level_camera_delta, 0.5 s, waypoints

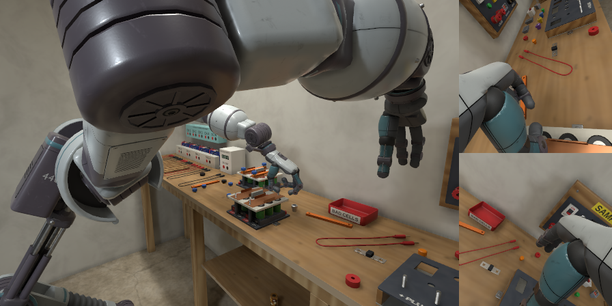R 376 152 551, 0 100 0, 78 0 62, 119, tips 21 -14 152, 30 130 154, 6 130 155. L 201 358 911, -2 100 -1, -90 -1 44, 15, tips 24 -33 133, 26 -83 135, 8 -54 93. Base. Camera 464, -1 20 98, 100 3 0

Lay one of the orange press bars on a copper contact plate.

R500500500i500500500m500500500 L583531508502415496501t500500500i500500500m500500499 B500500500
